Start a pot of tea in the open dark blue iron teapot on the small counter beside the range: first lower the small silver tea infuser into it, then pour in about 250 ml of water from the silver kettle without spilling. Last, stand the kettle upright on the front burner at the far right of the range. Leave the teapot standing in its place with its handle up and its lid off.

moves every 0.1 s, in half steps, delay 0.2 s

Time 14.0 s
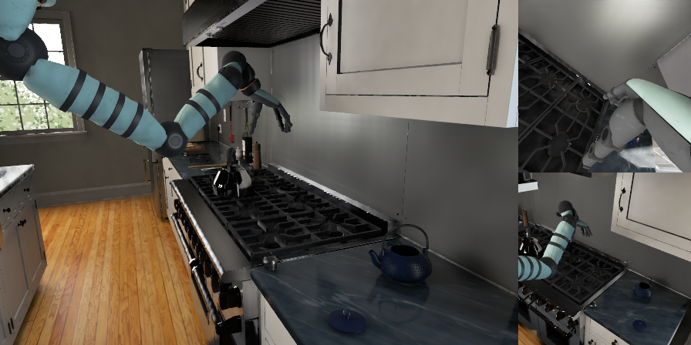C513 R508534546500600500594500535096t515488623i526605624m505606625r484606622l460602603e440533490

hold
Rm500498500
Rm500481499r501490501l500498501
Rm500456485r504458494l505476507
Rm500444462r505436467l511447495
Ri500499500m500457456r504447447l512439467
Rm500481468r501476456l508460453
Rm500495486r500496477l502488465
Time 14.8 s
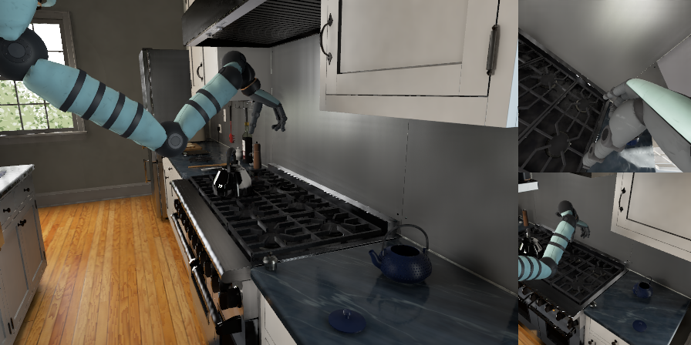C513 R508534546500600500594500535073t515488623i526605625m505548592r489543592l471550599e440533490

Ri500501500m500499494r500499493l499501484
Rm500500495r500500495l500501494
R502502498l500500496
R507512491
R515526478502504500500
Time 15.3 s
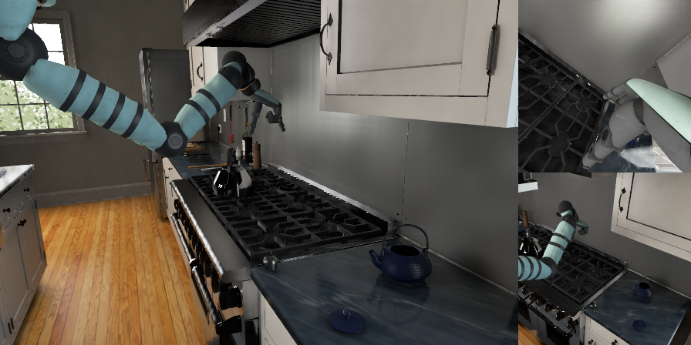C513 R508534546500600500594500535072t515488623i526605624m505544575r489540567l473538560e440533490

R523544461504506501500
R529560446506506501500
R533576431508508501500
R533586417510510503500
R529596405510510503500
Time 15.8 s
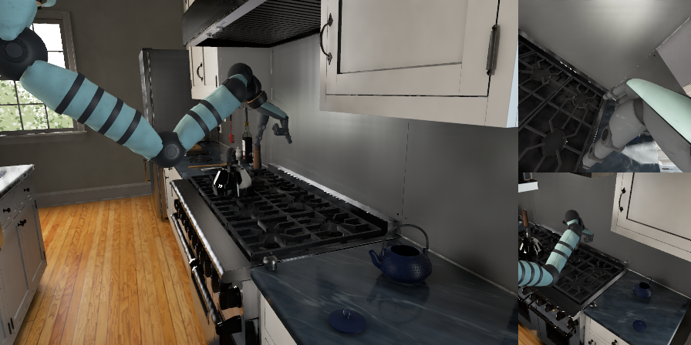C513 R514547534499600504595500530072t515488623i526605625m505544574r489540566l473537560e439541480

R520602398512512502500
R511604391514514502500
R499604389514514502500
R489598392517514504500
R480592400519514503500
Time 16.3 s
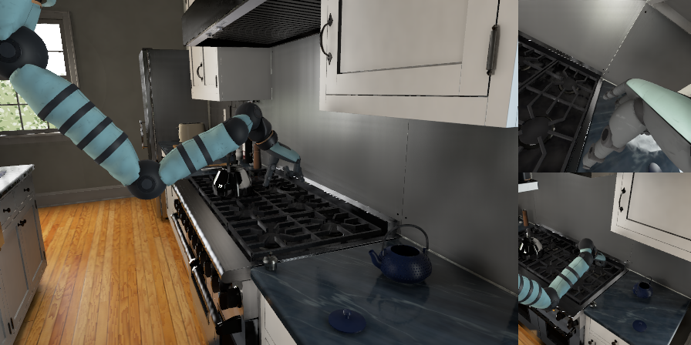C513 R519575506498599517598499519071t515488623i526605625m505544574r489540566l473537560e428557460

R473584409516514502500
R465574420516512502500
R464562432516512502500
R468550444514512502500
R470540460510508501500
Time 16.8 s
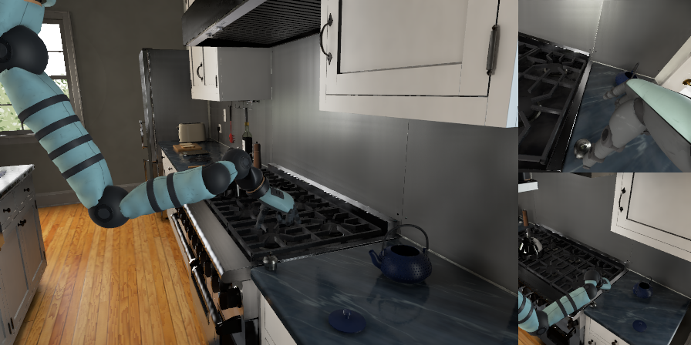C513 R511597483498594533600500506071t515488623i526605625m505544574r489540566l473537560e410567446

R478528473508506501500
R486516484
R495506493502502500500
hold
hold
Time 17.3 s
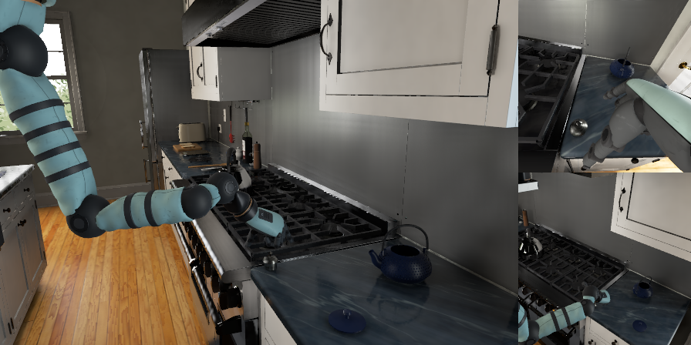C513 R506603476500592539600500501071t515488623i526605625m505544574r489540566l473537560e403570444

R503504506t500501500i500499500
R502510512t500504501i500496501
R500512514t500507501i499493501
R500514514t500509501i499491501
R500516516t500511500i499490500
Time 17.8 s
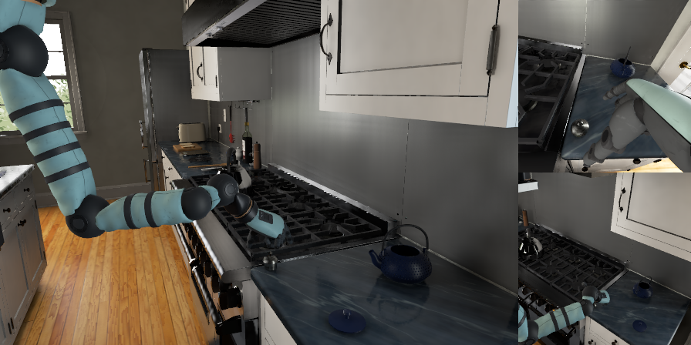C513 R506605478500592539600500501066t515491624i525601625m505544574r489540566l473537560e402570445

R500516518t500511500i499490500
R500514516t500511500i499489500
R500514516t500511500i499489500
R500516516t500511500i499489500
R500516516t500511500i499489500
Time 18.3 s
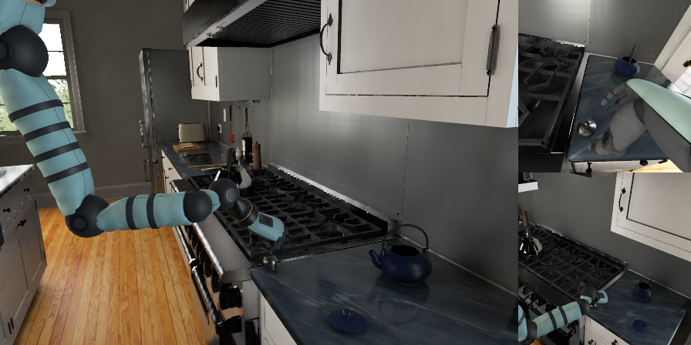C513 R506609483500592539600500501041t515508624i524584626m505544574r489540566l473537560e401570447

R502514514t500510500i499489500
R502516512t500508500i500494500
R500516512t500508500i500495500
R500516512t500500499i500495499
R499516510t501510498i499483496m500500498r500500498l500500498
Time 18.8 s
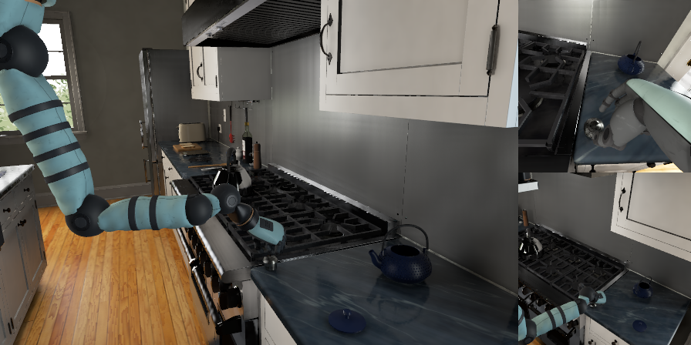C513 R506614487500592539600500501020t515522624i523571626m505544574r489540566l473537560e400571448

R501512508t499500500i500498500m500499500r500500499l500501500
Rt500502500i500499500m500500501l500501500
R500502500t500498501i501508502m500500501r500500501l500500501
Rt500500501
hold
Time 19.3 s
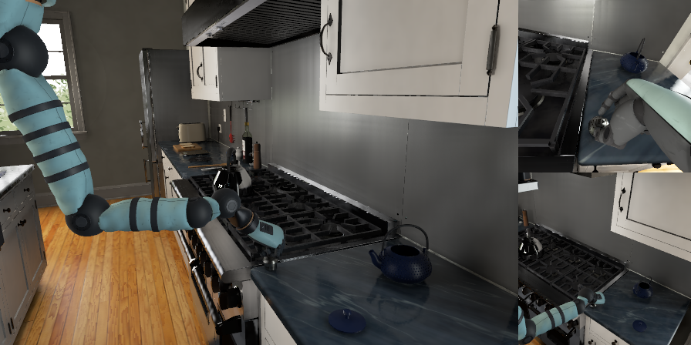C513 R507616488500592539600500501013t515525624i522565625m505543574r489540565l473538559e400571449

Rt500501500i500499500
Rt500504500i500495500
Rt500506500
Ri500495500
Rt500505500i500495500
Rt500505500i500495500
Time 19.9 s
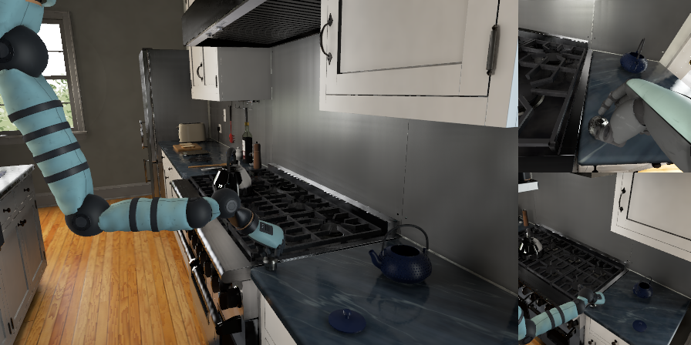C513 R506616488500592539600500501009t515530625i522563626m505543574r489540566l473538560e400571449

Rt500505500i500495500
Rt500505500i500494500
Rt500503499i500496499
Rt501508497i499491496m500500498r500500498l500500498
Rt502513495i499487494m500500497r500500497
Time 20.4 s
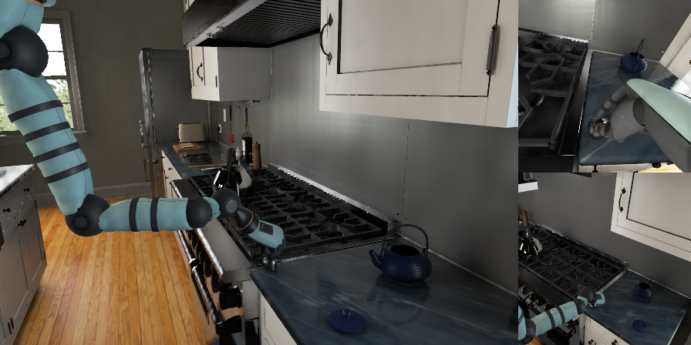C513 R506616488500592539600500501001t515535625i521558626m505543574r489540566l473538560e400571449

Rt502514495m500500497l500500497
Rt502514495i499488495m500500497r500500497
Rm500500497r500500497l500500498
Rt504513496i499487495m500500497l500500498
Rm500500497r500500497l500500498
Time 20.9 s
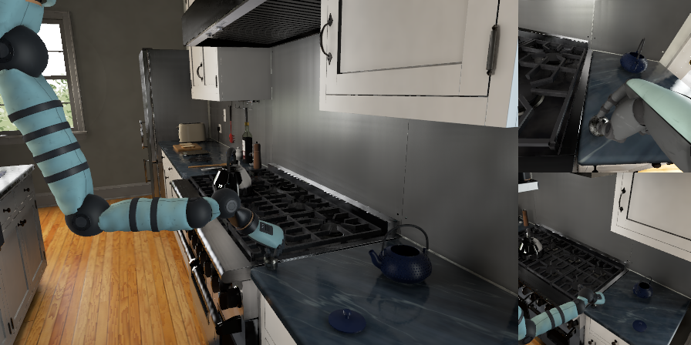C513 R506616488500592539600500501000t513537624i521556625m505544570r489540562l473538556e400571449

hold
R500498500m500500497r500501497l500501498
R500488500
R500476500m500500497r500501498l500501498
R502458500
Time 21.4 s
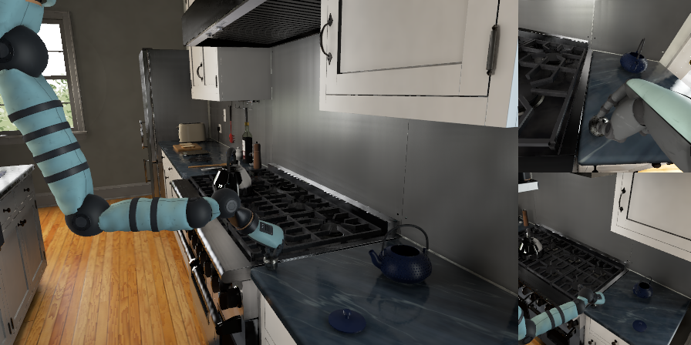C513 R506616488500592539600500501000t514537624i521556625m505544566r488540558l473538554e400571449

R505444495
R518440483502500502500m500501499r500501499l500501499
R530448470
R550462451506500503500
R562476437508500503500
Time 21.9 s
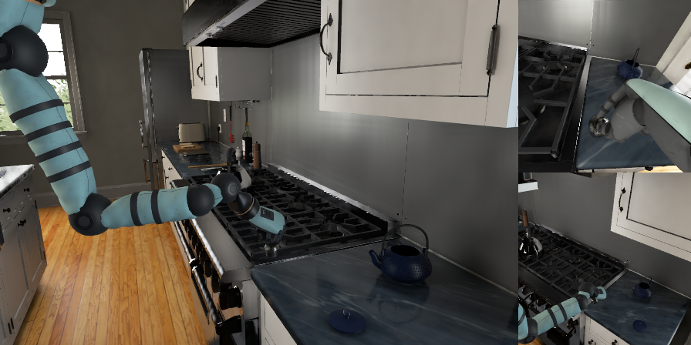C513 R509603486500592540600500501000t514537624i521556625m505544563r488542556l472539552e406569447

R571480428510498503500
R569482430510498503500
R571480428508500503500
R567482430508500503500
R562484437508500503500
